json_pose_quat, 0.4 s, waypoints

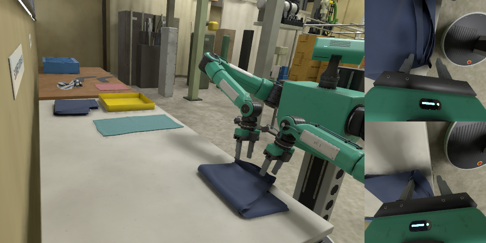R 424 -66 47, 13 16 -98, -99 0 -13, 60. L 421 77 46, 13 -16 -98, -99 0 -13, 60. Base. Camera 1168 635 513, -48 -82 -32, -87 48 9
{"right": {"position": [0.424, -0.066, 0.047], "rotation": [0.102, -0.709, 0.698, 0.009], "gripper": 0.060}, "left": {"position": [0.421, 0.077, 0.046], "rotation": [0.011, 0.699, -0.708, 0.103], "gripper": 0.060}, "base": [0.000, 0.000, 0.000]}

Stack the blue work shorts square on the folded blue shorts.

{"right": {"position": [0.430, -0.066, 0.070], "rotation": [0.068, -0.708, 0.702, 0.034]}, "left": {"position": [0.419, 0.077, 0.057], "rotation": [0.030, 0.702, -0.708, 0.075]}}
